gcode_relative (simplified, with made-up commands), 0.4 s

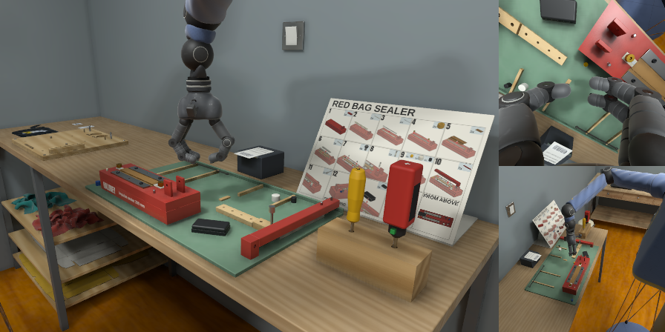R 680 -93 128, -1 -2 -100, -70 72 -1, 28, tips 0 -29 159, 15 21 160, -15 21 160. Camera 261 -917 406, 54 79 -30, 82 -57 0

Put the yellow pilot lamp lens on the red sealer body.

G91 G1 X12.3 Y-4.9 Z-5.4 A-0.4 B-0.1 C-7.6 S16.2
M100 (thumb) 0.0 4.2 -1.0
M100 (index) 0.0 -2.8 -1.1
M100 (middle) 0.0 -1.9 -0.5
